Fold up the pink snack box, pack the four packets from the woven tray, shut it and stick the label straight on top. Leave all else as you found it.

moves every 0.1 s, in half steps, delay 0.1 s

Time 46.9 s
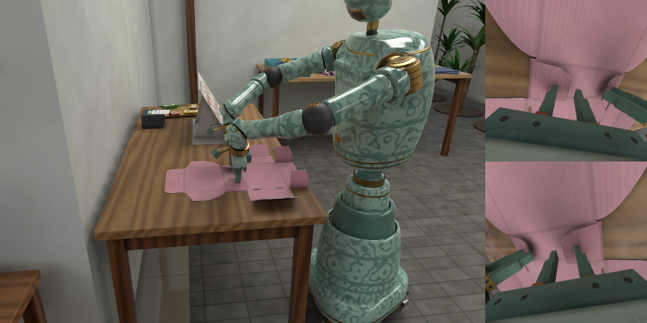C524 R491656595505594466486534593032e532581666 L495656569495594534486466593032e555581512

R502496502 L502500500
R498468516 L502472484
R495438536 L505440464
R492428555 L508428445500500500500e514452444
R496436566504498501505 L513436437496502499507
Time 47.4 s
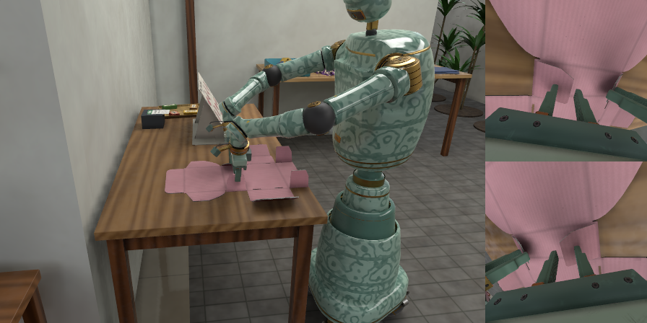C524 R491651598505594466486534593032e531578671 L496650566495594534486466593032e556578508

R509442560512484504500 L517444456490516502500
R529448547517468509508 L522448485483534504516
R552464534518452513500 L528464514483550508500
R567482528514440514508 L532482531486558510510
R571492525512436514500e506482529 L533494539488562512500
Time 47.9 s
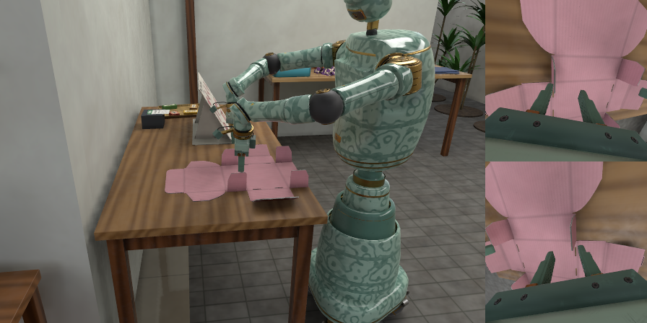C524 R496638611505597476466524591045e532568683 L501637559497597525507475597049e557568501

R571494525512434514507 L530496541490564513511
R573494523512434514500 L532496541490564511500
R576496519510434512508 L532498541490564511511
R578502518509434509500 L529508547494564513500
R581508514509434507507 L527522552498564514515
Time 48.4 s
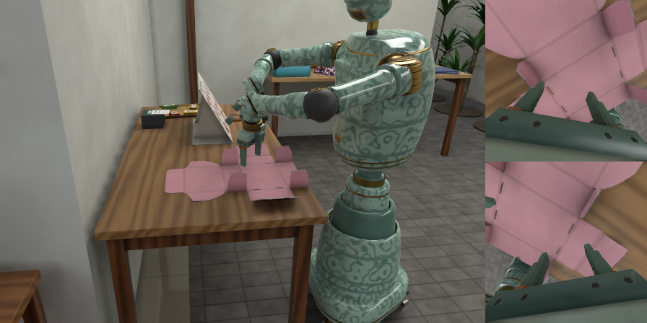C524 R514636617502599488419509558068e534565691 L509636569499599517561487578081e555568505

R583510510509434505500 L525544562502562514500
R586510509510434503507 L522562572508562515513
R586510509510434503500 L521572574512562514500
R580510508507440505500 L520572570512558514500
R552506504506462503500 L513560546507536509500
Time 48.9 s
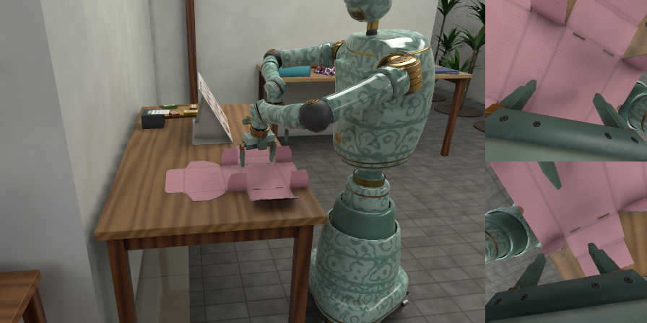C524 R536638620501600497400501502082e534566692 L515649586496598522595496532109e554580514

R520502501 L505544521503516505500
L501534504
L502532500
R500498500500500500500 L500520498
L500518498
